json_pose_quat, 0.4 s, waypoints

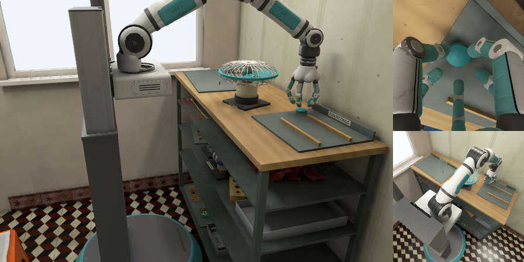R 705 -117 959, 0 0 -100, -29 -96 0, 52, tips 0 -34 146, 32 -10 147, 20 28 146, -20 28 147, -32 -11 147. Base. Camera -49 -1188 1359, 25 88 -40, 96 -27 0
{"arm": {"position": [0.705, -0.117, 0.959], "rotation": [0.002, 0.989, -0.145, -0.002], "gripper": 0.052, "thumb": [0.000, -0.034, 0.146], "index": [0.032, -0.010, 0.147], "middle": [0.020, 0.028, 0.146], "ring": [-0.020, 0.028, 0.147], "little": [-0.032, -0.011, 0.147]}, "base": [0.000, 0.000, 0.000]}

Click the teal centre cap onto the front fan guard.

{"arm": {"position": [0.706, -0.116, 0.928], "rotation": [0.002, 0.989, -0.146, -0.001], "gripper": 0.053, "thumb": [0.000, -0.035, 0.146], "ring": [-0.020, 0.028, 0.146]}}
